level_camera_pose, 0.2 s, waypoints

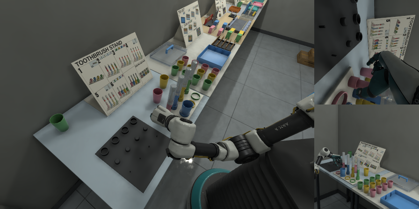R 71 567 409, 27 70 66, -93 1 37, 48, tips 14 4 125, 15 89 125, 6 44 74, -10 40 66, -21 39 60. Base. Camera 643, 6 76 65, 100 -8 0
R518642352527570566407501537048t500500500i500500500m500500500r500500500l500500500 B500500500

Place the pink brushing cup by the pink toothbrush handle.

R510637364536570562413501550048m500500499
